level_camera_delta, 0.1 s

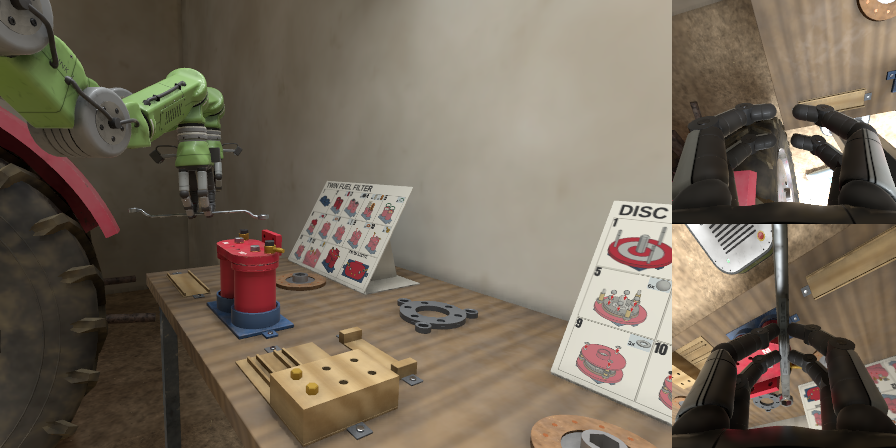R -292 99 862, 8 100 -1, -11 2 99, 6, tips 18 -11 146, 18 11 145, -18 11 146, -18 -11 146. L -367 77 1182, 0 100 -1, 33 -1 -94, 15, tips 19 15 131, 18 -16 131, -18 -15 131, -18 16 131. Base. Camera 1109, 0 14 99, 100 -2 0

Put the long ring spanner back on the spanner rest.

R546501471497471502494t500527484i500463475m500462474r500539473 L500500499500500500501t500500500i500500500m500501500r500500500 B500500500
